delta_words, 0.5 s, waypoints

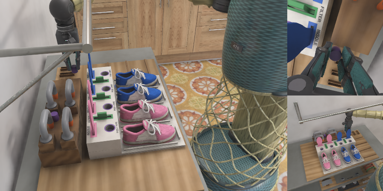R -297 575 930, 2 100 -6, -98 1 -18, 24. Base. Camera 721, 0 63 78, 100 0 0

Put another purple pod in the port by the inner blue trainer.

R right 76 up 6 away 71 tipnear 2 cw 2 tipleft 1 close 5 B500500500
